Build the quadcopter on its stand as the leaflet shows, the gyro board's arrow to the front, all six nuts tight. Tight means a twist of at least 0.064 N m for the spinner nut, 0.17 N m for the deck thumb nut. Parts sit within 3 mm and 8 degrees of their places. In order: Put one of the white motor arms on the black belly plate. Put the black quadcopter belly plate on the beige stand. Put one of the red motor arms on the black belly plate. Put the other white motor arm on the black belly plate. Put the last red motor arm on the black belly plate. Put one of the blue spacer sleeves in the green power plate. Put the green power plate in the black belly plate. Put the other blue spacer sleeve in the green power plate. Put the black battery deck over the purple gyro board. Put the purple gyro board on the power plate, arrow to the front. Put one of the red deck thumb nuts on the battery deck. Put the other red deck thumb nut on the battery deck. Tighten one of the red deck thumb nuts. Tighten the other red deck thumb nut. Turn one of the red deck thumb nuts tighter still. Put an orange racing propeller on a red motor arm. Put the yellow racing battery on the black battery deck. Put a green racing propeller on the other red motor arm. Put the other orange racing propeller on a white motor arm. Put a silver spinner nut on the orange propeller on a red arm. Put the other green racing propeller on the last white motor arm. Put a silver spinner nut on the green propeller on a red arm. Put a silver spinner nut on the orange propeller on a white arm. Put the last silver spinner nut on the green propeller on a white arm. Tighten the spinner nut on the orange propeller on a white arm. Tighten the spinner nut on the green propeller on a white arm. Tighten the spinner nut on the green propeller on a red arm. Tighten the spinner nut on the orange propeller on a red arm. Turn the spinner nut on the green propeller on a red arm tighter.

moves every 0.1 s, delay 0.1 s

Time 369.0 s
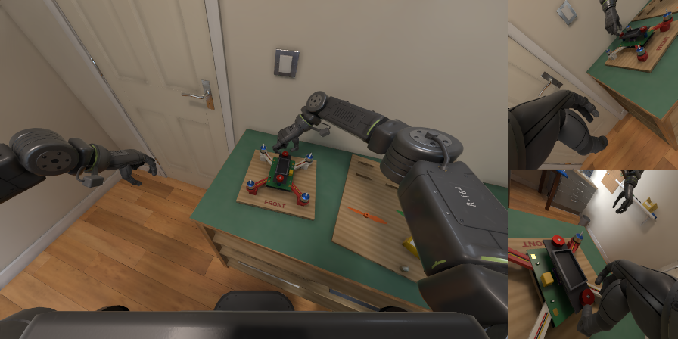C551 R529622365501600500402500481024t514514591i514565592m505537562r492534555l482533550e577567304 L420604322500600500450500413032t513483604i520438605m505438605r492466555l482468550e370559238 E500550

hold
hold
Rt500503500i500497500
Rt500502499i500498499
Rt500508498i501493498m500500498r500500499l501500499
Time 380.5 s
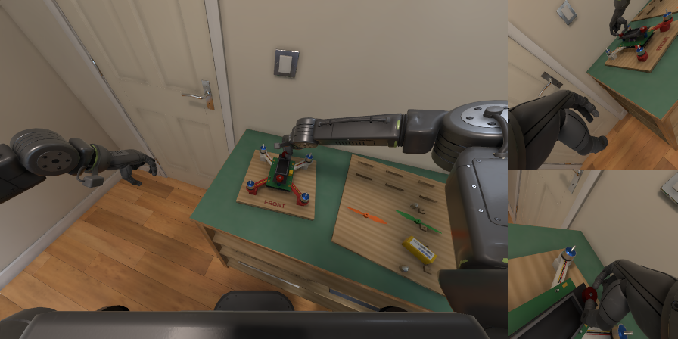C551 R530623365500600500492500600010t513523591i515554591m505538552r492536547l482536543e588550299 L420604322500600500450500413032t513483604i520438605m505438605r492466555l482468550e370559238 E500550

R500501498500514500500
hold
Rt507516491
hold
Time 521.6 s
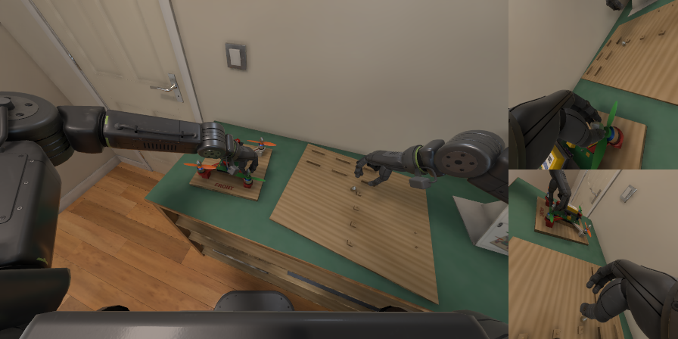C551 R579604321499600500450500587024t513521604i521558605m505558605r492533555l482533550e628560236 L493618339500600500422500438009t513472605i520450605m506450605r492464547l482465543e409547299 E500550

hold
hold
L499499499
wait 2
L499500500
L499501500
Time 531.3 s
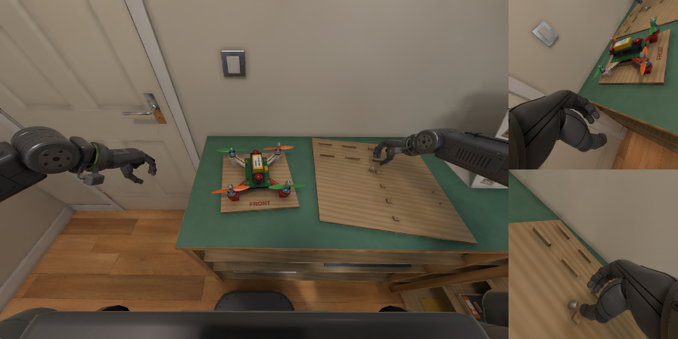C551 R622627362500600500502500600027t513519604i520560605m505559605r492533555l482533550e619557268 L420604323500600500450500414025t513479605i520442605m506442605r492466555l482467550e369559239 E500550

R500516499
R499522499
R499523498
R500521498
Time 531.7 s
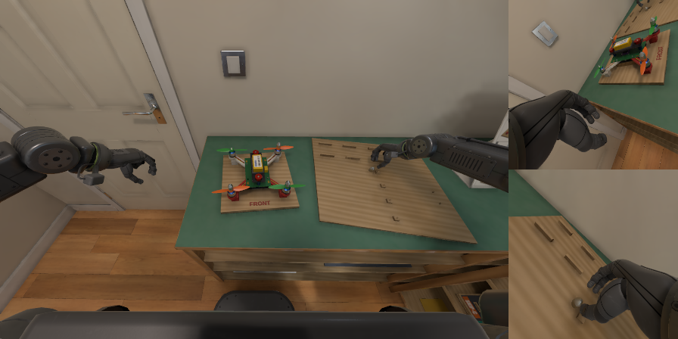C551 R621634362500600500502500600027t513519604i520560605m505559605r492533555l482533550e618560270 L420604323500600500450500414025t513479605i520442605m506442605r492466555l482467550e369559239 E500550

R500518498
R500516499
R499514499
R500509499
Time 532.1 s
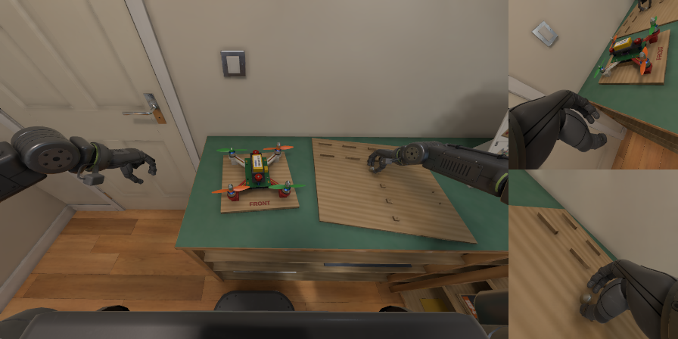C551 R621640362500600500502500600027t513519604i520560605m505559605r492533555l482533550e617563272 L420604323500600500450500414025t513479605i520442605m506442605r492466555l482467550e369559239 E500550

hold
R500501499
Rt500502500i500498500m500497500
Rt500505500i500495500m500495500
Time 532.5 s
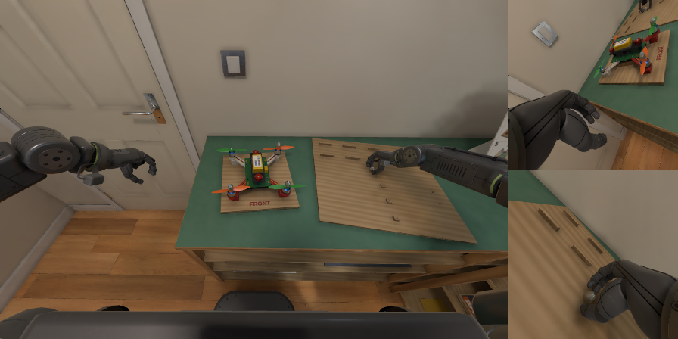C551 R622641361500600500502500600025t513520604i520559605m505557605r492533555l482533550e617563272 L420604323500600500450500414025t513479605i520442605m506442605r492466555l482467550e369559239 E500550

hold
Rt500504500i500495500m500495500
Rt500503500i500495500m500495500
Rt500503500i500495500m500495500
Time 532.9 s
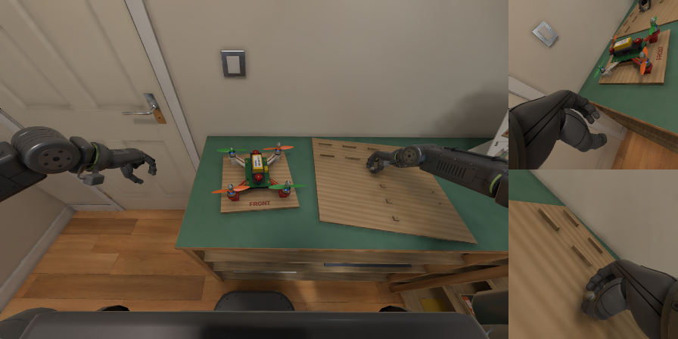C551 R622641361500600500502500600014t513525604i520552605m505551605r492533555l482533550e617563272 L420604323500600500450500414025t513479605i520442605m506442605r492466555l482467550e369559239 E500550

Rt500504500i500495500m500496500
Rt499500500i500499500m500499500
Rt500505499i500498499m500498499
Rt501509497i499496498m500496498r500500498l501501498
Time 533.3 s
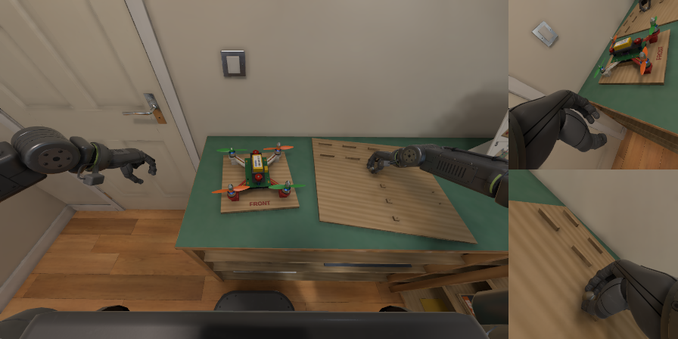C551 R622641361500600500502500600011t512526605i520550605m505549605r492533555l482533550e617563272 L420604323500600500450500414025t513479605i520442605m506442605r492466555l482467550e369559239 E500550

Rt502512496i499495498m500495497
Rr500500497
Rt501511497i499493498m500494498l500500498
Rm500495498r500500498
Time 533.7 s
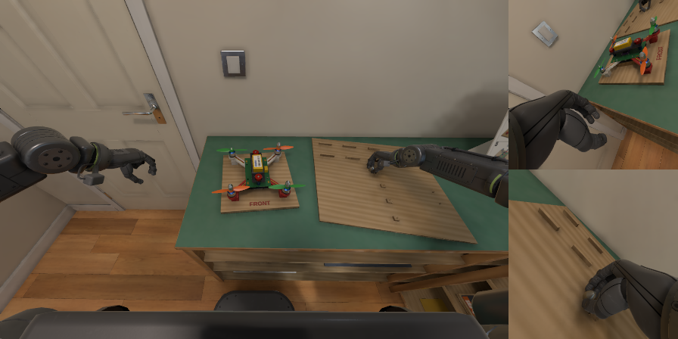C551 R622641361500600500502500600009t513528604i520551605m505549605r492533552l482534547e617563272 L420604323500600500450500414025t513479605i520442605m506442605r492466555l482467550e369559239 E500550

Rr500500498l500500498
Rr500500498l500500498
R500498499
R499492499i499494498r500500498l500501498
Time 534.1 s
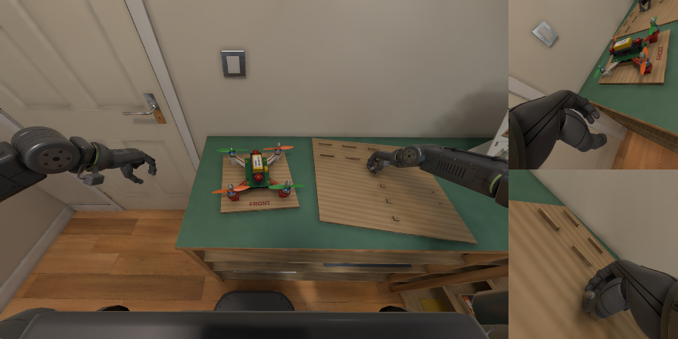C551 R622641361500600500502500600009t513527604i520550605m505548605r492533550l482534545e617563272 L420604323500600500450500414025t513479605i520442605m506442605r492466555l482467550e369559239 E500550

R499485499
R499477499
R500471498r499501499l500501499
R500460499e506484491
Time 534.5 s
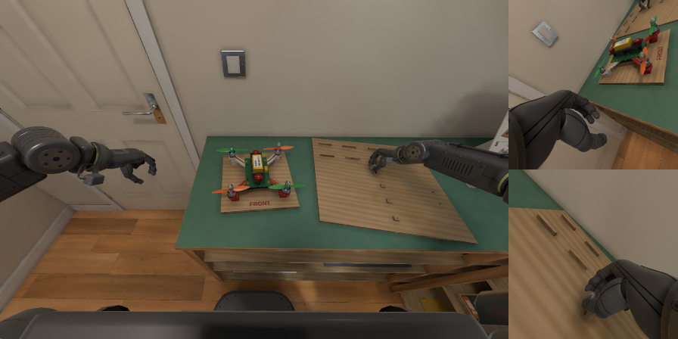C551 R621635361500600500502500600009t513527604i520550605m505548605r492534549l482535544e618561270 L420604323500600500450500414025t513479605i520442605m506442605r492466555l482467550e369559239 E500550

R500450499e505481490
R499443499e505479488
R499442499t500511496r500501499
R500451499
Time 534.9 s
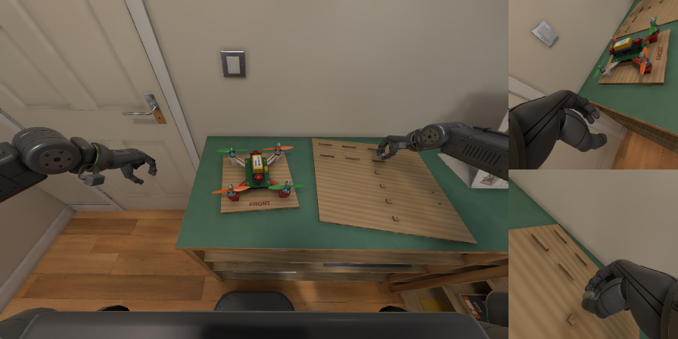C551 R621617362500600500502500600009t513527604i520550605m505548605r491534548l482535543e621554266 L420604323500600500450500414025t513479605i520442605m506442605r492466555l482467550e369559239 E500550

R500464499
R500479499
hold
hold
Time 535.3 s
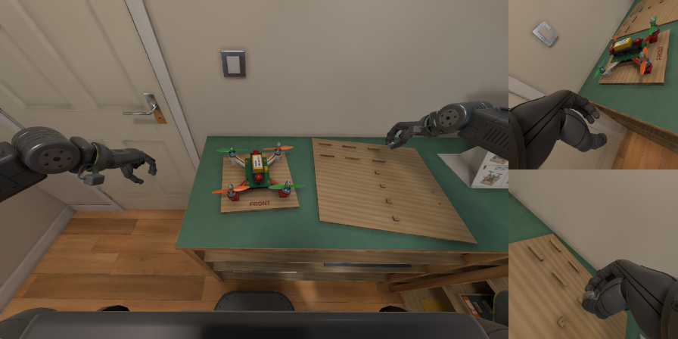C551 R622607362500600500502500600009t513528604i520550605m505548605r491535547l482535543e621552264 L420604323500600500450500414025t513479605i520442605m506442605r492466555l482467550e369559239 E500550

hold
R490499500
R478499501500499500500
R460499502500498500500
R447499503500498500500
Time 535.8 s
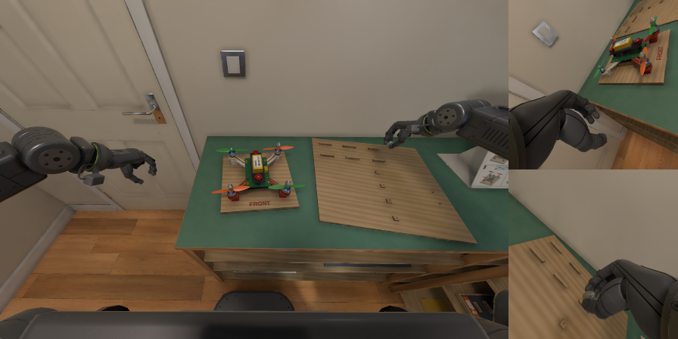C551 R617607362500600500502500600009t513528604i520550605m505548605r491535547l482535543e621552265 L420604323500600500450500414025t513479605i520442605m506442605r492466555l482467550e369559239 E500550

R438499503500498501500e492491514
R434499504500498501500
R433499504500498501500
R433500504500497500500
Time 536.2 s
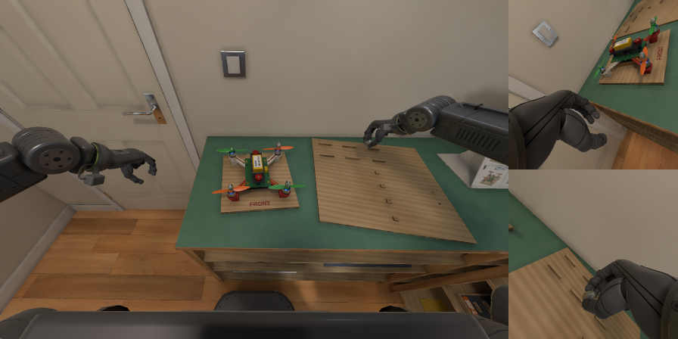C551 R593607364500600500499500600009t513528604i520550605m505548605r491535547l482535543e618549271 L420604323500600500450500414025t513479605i520442605m506442605r492466555l482467550e370559239 E500550

R433500504e481492527 L500499499
R433500504500497500500e477491530
R433499504e474491531
R433499504500498501500e471493532
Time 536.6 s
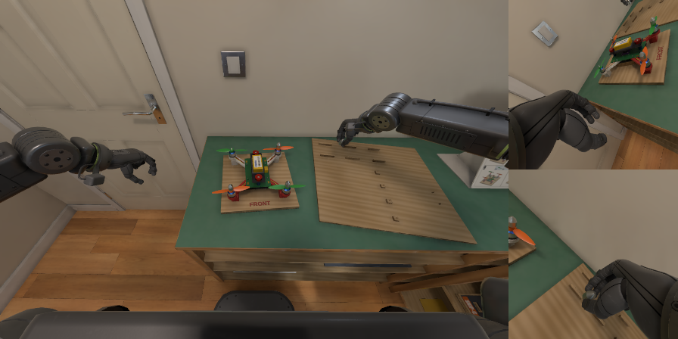C551 R573608366500600500496500600009t513528604i520550605m505548605r491535547l482535543e610546280 L420604323500600500450500414025t513479605i520442605m506442605r492466555l482467550e370559239 E500550

R432499504501498501500e468493532
R433499504501497501500
R433499504
R433499504500498500500
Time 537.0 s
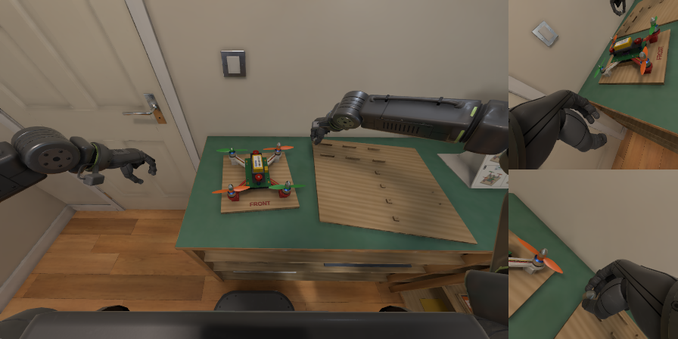C551 R549607367500600500494500600009t513528604i520550605m505548605r491535547l482535543e599544291 L420604323500600500450500414025t513479605i520442605m506442605r492466555l482467550e370559239 E500550

R433500504500498500500e456499529
R433499504500497500500e453499527
R434499504e450500525
R434499503500498501500e448501522
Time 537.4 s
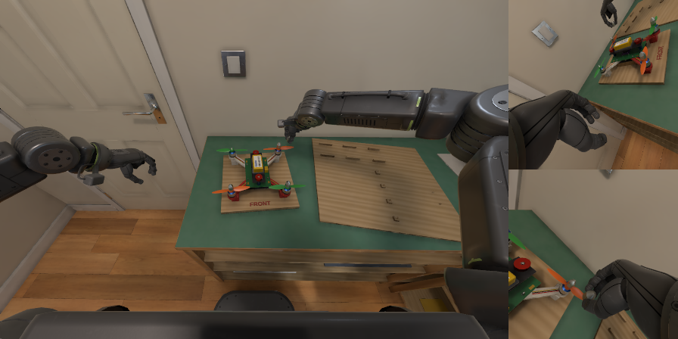C551 R526607369500600500491500600009t513528604i520550605m505548605r491535547l482535543e583543301 L420604323500600500450500414025t513479605i520442605m506442605r492466555l482467550e370559239 E500550

R434499503501498501500e447503519
R434499504501497501500e445505516
R434499504t499510497i499493498m500496499r500501500e442507513
R435501504501498500500e439511510
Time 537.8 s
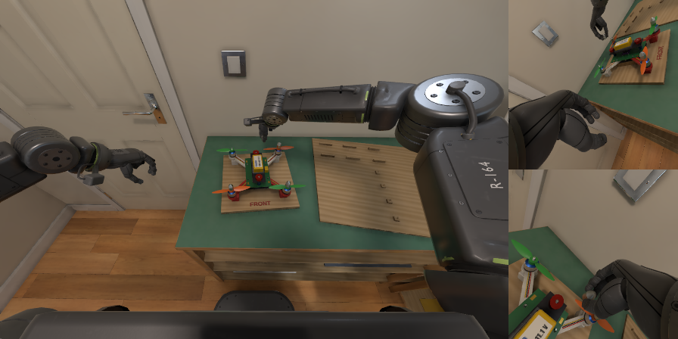C551 R499607371500600499488501599009t513528604i520550605m505548605r491535547l482535543e564545307 L420604323500600500450500414025t513479605i520442605m506442605r492466555l482467550e370559239 E500550

R437507504501498500500e439516506
R443513503501498500500 L501499499
R459518502
R477520501501499501500e476526500
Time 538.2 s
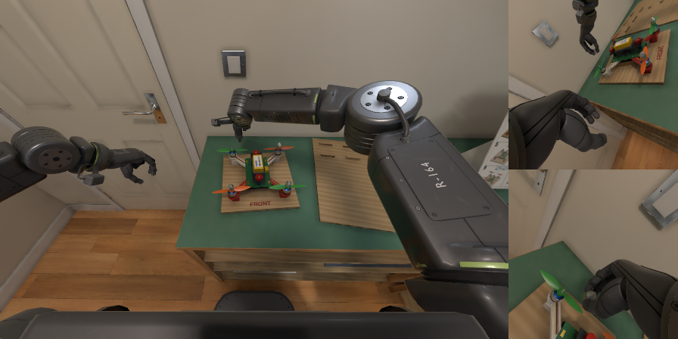C551 R479611373500600499486501599009t512527604i520549605m505549606r492536547l482535543e545550308 L420604323500600500450500414025t513479605i520442605m506442605r492466555l482467550e370559239 E500550

R491516500e489523501
R499511499t502511497m500495497e497517501
R501506499e500512500
R501504499e500510501
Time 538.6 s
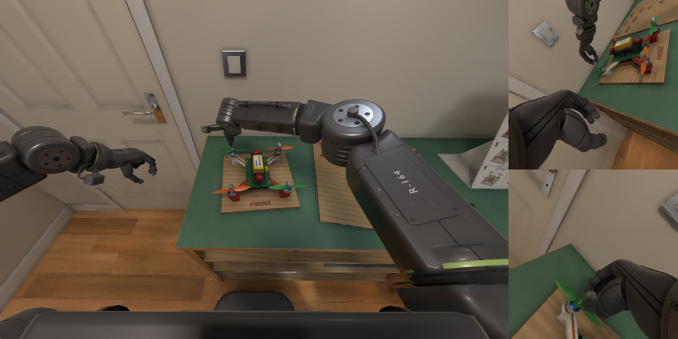C551 R476616373500600500486500599009t512527604i520549605m505549605r492536547l482535543e543557309 L421604323500600500450500414025t513479605i520442605m506442605r492466555l482467550e370559239 E500550

R501502499e499510499
R501502499e500510500
R502502499e500511500
Re499508500
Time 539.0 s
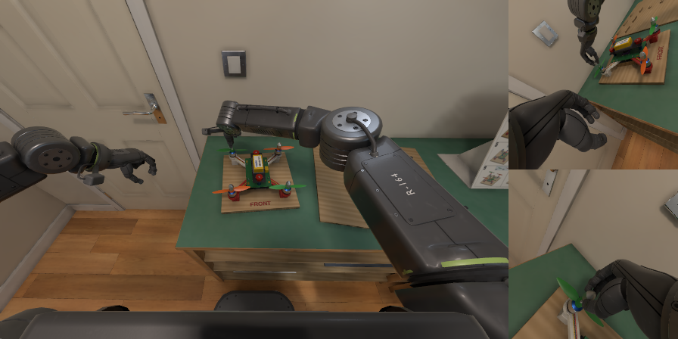C551 R476617373500600500486500599009t513527604i520549605m506548605r492536547l482535543e543560309 L420604323500600500450500414025t513479605i520442605m506442605r492466555l482467550e370559239 E500550

R502501499
hold
R501501499
hold
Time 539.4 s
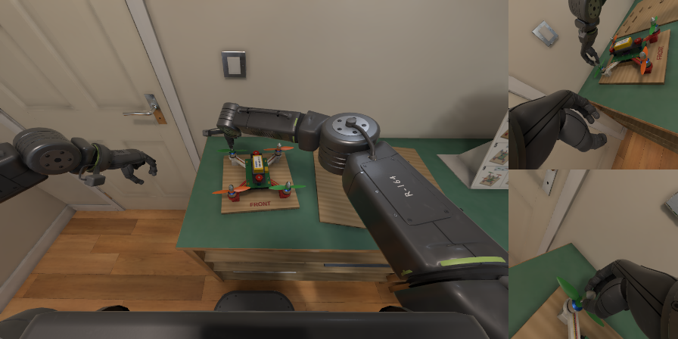C551 R476618373499600500486500599009t513527604i520549605m506548605r492536547l482535543e543561309 L420604323500600500450500414025t513479605i520442605m506442605r492466555l482467550e370559239 E500550

hold
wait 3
R502499498
R503499498
hold
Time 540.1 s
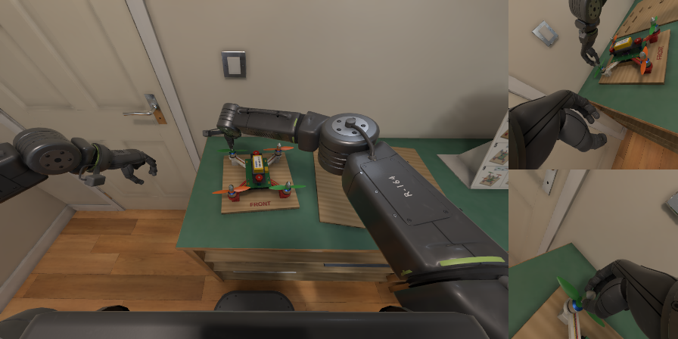C551 R476619373499600500486500599009t513527604i520549605m506548605r492536547l482535543e544561309 L420604323500600500450500414025t513479605i520442605m506442605r492466555l482467550e370559239 E500550

hold
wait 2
R502499499
R503500499
Rt502511497m499496499
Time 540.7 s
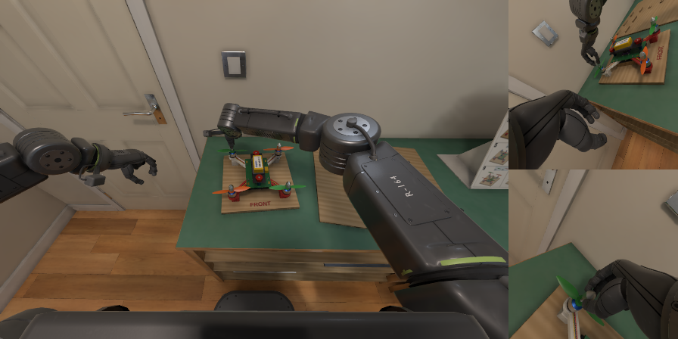C551 R477618373499600500486500599009t513527604i520550605m506548605r492536547l482535543e544561309 L420604323500600500450500414025t513479605i520442605m506442605r492466555l482467550e370559239 E500550

R503501498
R502502498
R501504499t501508497
R501505499t500506498i498495498m501497498
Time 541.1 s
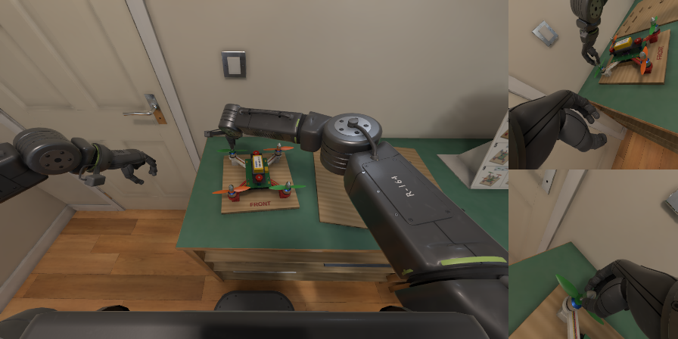C551 R477619373499600500486500599008t514528604i520549605m504549606r492536547l482535543e544562309 L420604323500600500450500414025t513479605i520442605m506442605r492466555l482467550e370559239 E500550

R501505499
R501505498
R501505498m500497499
R501505499500500499500t500508498
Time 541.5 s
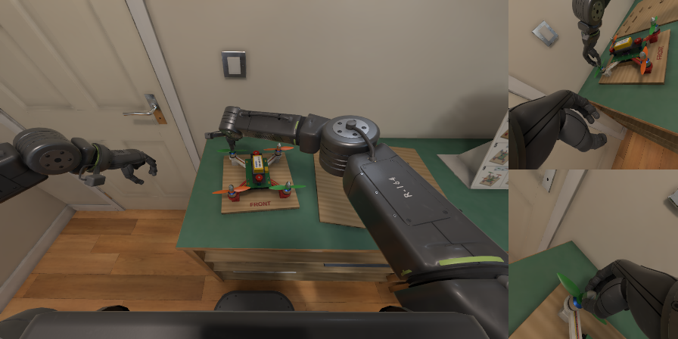C551 R477621373499600500486500599009t514527604i519549605m505549605r492536547l482535543e544563309 L420604323500600500450500414025t513479605i520442605m506442605r492466555l482467550e370559239 E500550

R501498499500500500500t500510497i499494498m500496499
hold
hold
hold
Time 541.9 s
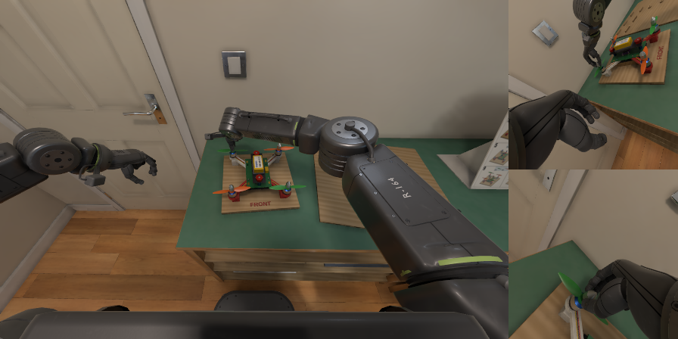C551 R477621373500600500486500599009t514527604i520550605m505549606r492536547l482535543e544563308 L421604323500600500450500414025t513479605i520442605m506442605r492466555l482467550e370559239 E500550

hold
hold
R500499499501500498500t500507498i499495498m500497498
R500499499502500497500e494503499
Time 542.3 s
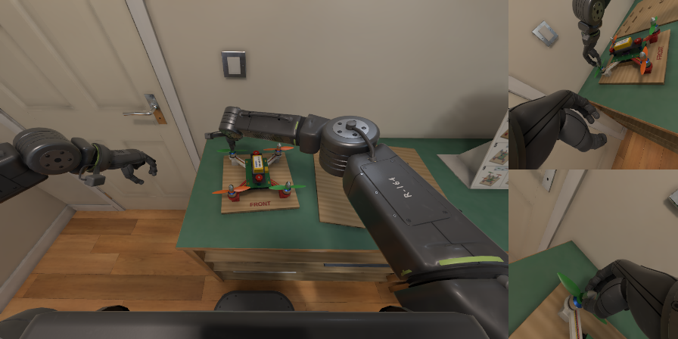C551 R477621373500600500486500599009t514527604i520550605m505549606r492536547l482535543e544563309 L420604323500600500450500414025t513479605i520442605m506442605r492466555l482467550e370559239 E500550

R500498498503500496500e494505499
R500498498503500496500i500496499
R500499498503500496500e494507499
R500499498503500496500
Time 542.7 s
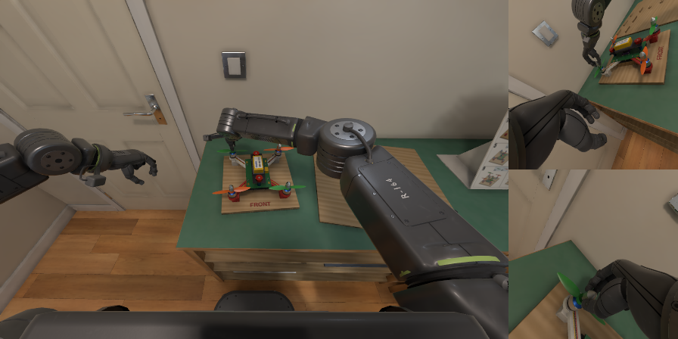C551 R477621373504600503486497599009t514527604i520550605m506549605r492536547l482535543e543565308 L420605323500600500450500414025t513479605i520442605m506442605r492466555l482467550e370559239 E500550

hold
hold
hold
hold
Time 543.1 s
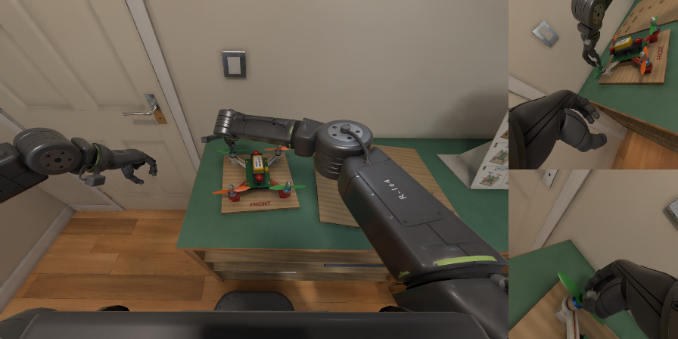C551 R477620373507600505486496599009t514527604i520549605m506549605r492536547l482535543e542565308 L420604323500600500450500414025t513479605i520442605m506442605r492466555l482467550e370559239 E500550

hold
hold
R501499499
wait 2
R502499499499500502500
R502499499499500503500
R502499499498500504500
R501499499498500505500
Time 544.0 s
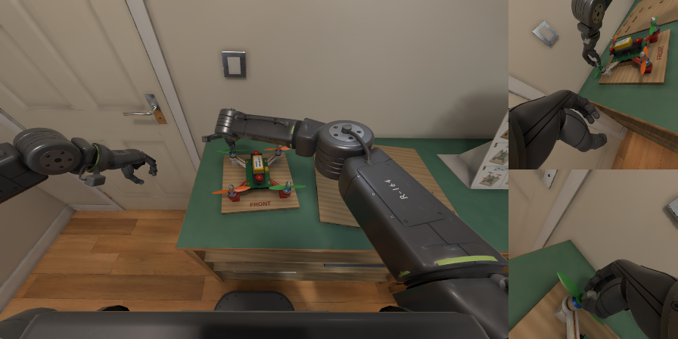C551 R477620373505600504486497599009t514527604i520549605m506549605r492536547l482535543e543565308 L420604323500600500450500414025t513479605i520442605m506442605r492466555l482467550e370559239 E500550

hold
hold
hold
hold
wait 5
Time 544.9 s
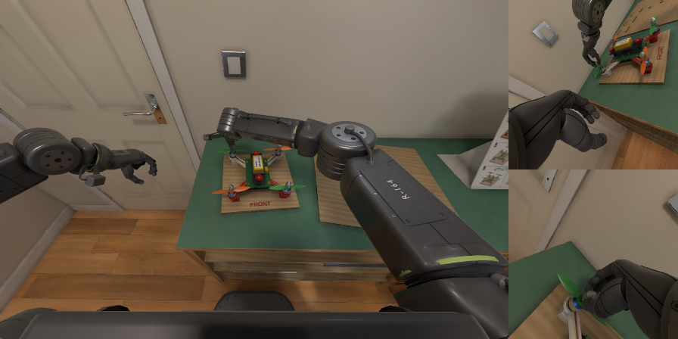C551 R477621373502600503486498599009t514527604i520549605m506549605r492536547l482535543e544565308 L420604323500600500450500414025t513479605i520442605m506442605r492466555l482467550e370559239 E500550

R502500499
hold
R502501498
hold
R501501499
R501501499
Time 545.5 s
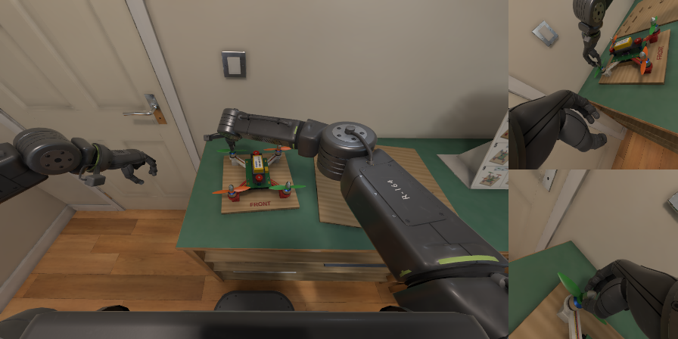C551 R477621373502600503486498599009t514527604i520549605m506549605r492536547l482535543e544566308 L420604323500600500450500414025t513479605i520442605m506442605r492466555l482467550e370559239 E500550

R501502499
R501502499
R501502499
R501502499
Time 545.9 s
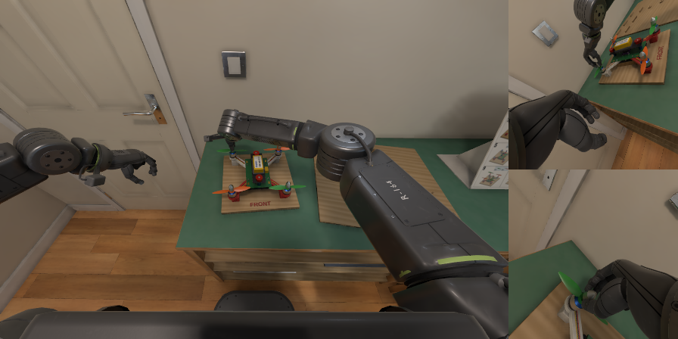C551 R477622373502600503486498599009t514527604i520549605m506549605r492536547l482535543e544566308 L420604323500600500450500414025t513479605i520442605m506442605r492466555l482467550e370559239 E500550

R501502499
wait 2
Rt499505499i499497499m500498500
Rt500502500i500499500m500499500
Rt500499500i500501500m500501500
Rt500499500
Rt500498500i500502500m500502500
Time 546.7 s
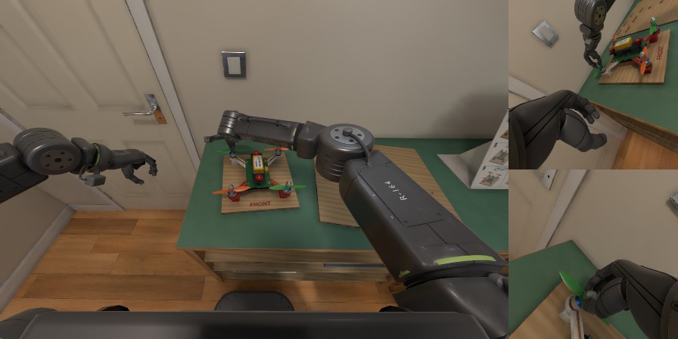C551 R477623373502600503486498599013t513525604i521551605m506550605r492536547l482535543e544567308 L420604323500600500450500414025t513479605i520442605m506442605r492466555l482467550e370559239 E500550

Rt500498500i500503500m500503500
Rt500495500i500507500m500508500r500499501l500499501
Rr500499504l500500502
Rt500497500r500499503l500499503
Rr500499506l501497503
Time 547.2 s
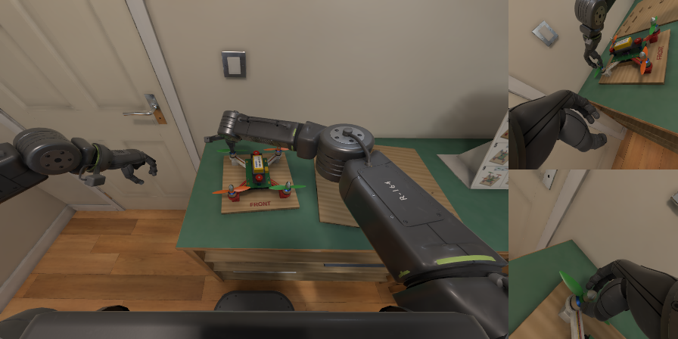C551 R477623373502600503486498599024t513521604i521557605m506557605r492535550l482535544e544567308 L420604323500600500450500414025t513479605i520442605m506442605r492466555l482467550e370559239 E500550

R502498498i499501500l501498504
R501492498t499500500
R501483498r500500502l500500502
R501473499
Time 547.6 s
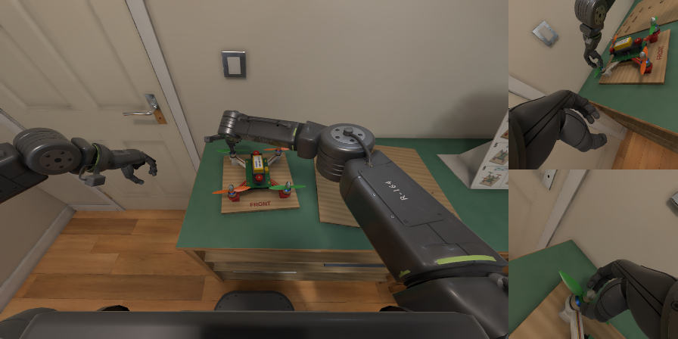C551 R477621373501600503486498599025t513520604i520558605m506558605r492534554l482533549e544566308 L420604323500600500450500414025t513479605i520442605m506442605r492466555l482467550e370559239 E500550

R502466499l500500501
R501467499
R501473498
R501483499
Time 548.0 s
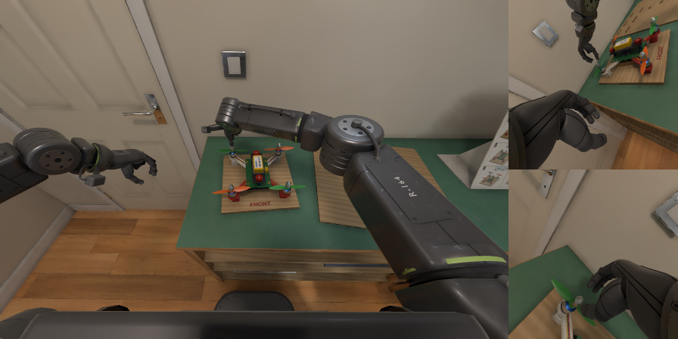C551 R477611373501600503486497599025t512520604i520558605m506558605r492534555l482533550e545561309 L420604323500600500450500414025t513479605i520442605m506442605r492466555l482467550e370559239 E500550

hold
hold
hold
hold
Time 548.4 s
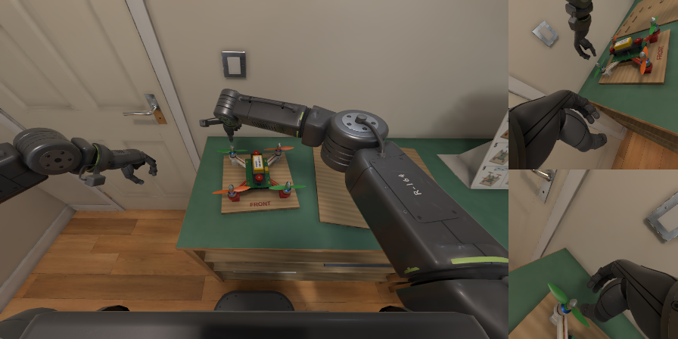C551 R477608373502600503486498599025t512520604i520558605m506558605r492534555l482533550e545560309 L420604323500600500450500414025t513480605i520442605m506442605r492466555l482467550e370559239 E500550

Lt500503500i500496501m499503498
Lt499513501i498485502m499514489
Lt499523500i496476500m499519475
Lt500526498i496475497m500517466
Lt501520497i495484496m500507473
Lm501500484
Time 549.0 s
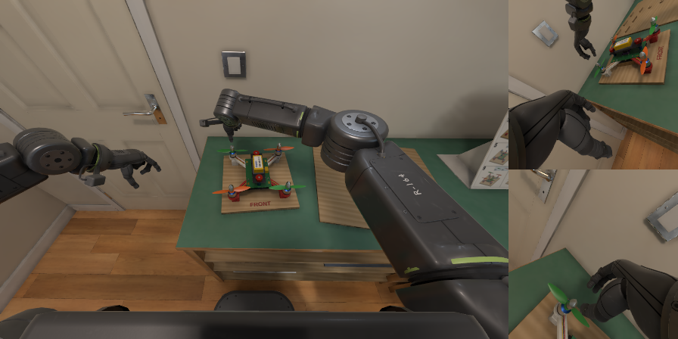C551 R477608373502600503486498599025t512520604i520558605m506558605r492534555l482533550e545560309 L420604323500600500450500414051t512503605i516416605m505463574r492466555l482467550e370559239 E500550

Li498497499m500500492
Lt500501500i499499500
Lm500501498
Rt500499500i500501500
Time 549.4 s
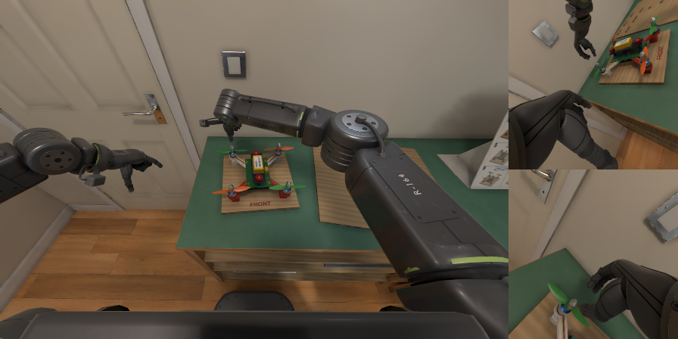C551 R477608373502600503486498599025t512520604i520558605m506558605r492534555l482533550e545560309 L420604323500600500450500414061t513511603i513411604m505463563r492466555l482467550e370559239 E500550

Rt500493501i499509502m499494497
Rt500482501i497520501m499482481
Rt500474500i495526499m499481469
Rt500476498i494521497m498488466
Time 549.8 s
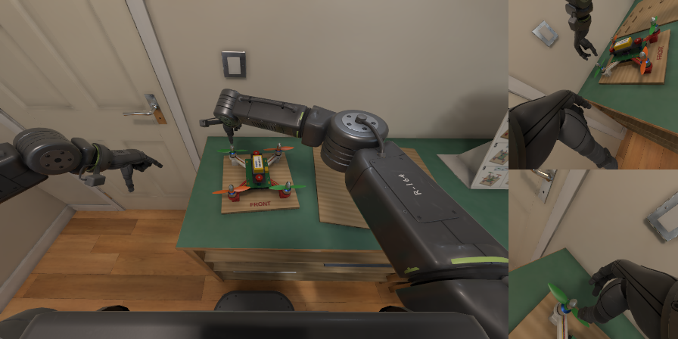C551 R477608373502600503486498599042t512504606i518577607m505542587r492534555l482533550e545560309 L420604323500600500450500414060t513510603i513411604m505463563r492466555l482467550e370559239 E500550

Rm500495477
Ri498504498m501498491
Ri499501499m501499495
hold
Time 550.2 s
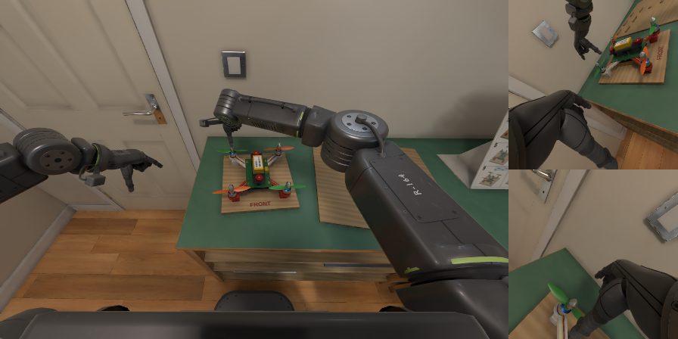C551 R477608373502600503486498599059t512490603i513586605m505537565r492534555l482533550e545560309 L420604323500600500450500414060t513510603i513411604m505463563r492466555l482467550e370559239 E500550

R504499499500498500500t500505501i499496501 L503499501500498500500t500495501i500510499
R509499499500495500500t501509500i500491495 L508499505500495500500t500491500i500516491
R518499500500489500500t500512495i500489491 L515500511500490500500t500488495i500516487
R527499501500484500500t500513488i500491488 L522501518500485500500t500487489i501511489
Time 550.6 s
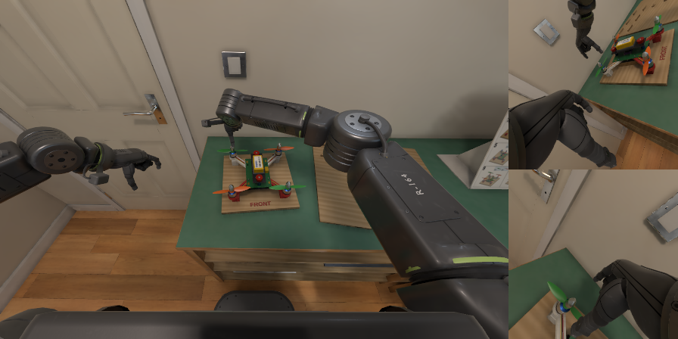C551 R481608374502600503478498597041t513501602i513573600m505537563r492534555l482533550e549560309 L423605326500600500457500410040t513499602i513429594m505463563r492466555l482467550e371557242 E500550

R533499502499479500500t500511487i500492489 L528501522500482500500t500489487i501510495
R536499502499477500500t501511491i501490494 L531501525501479500500t500489491i500506499
R537500502499476500500t501511496i501490497e537503496 L532501526501478500500t500489496i500505500
R537499502499476501500t500502500i500499499m500500499e536501494 L532500527501478500500t500498500
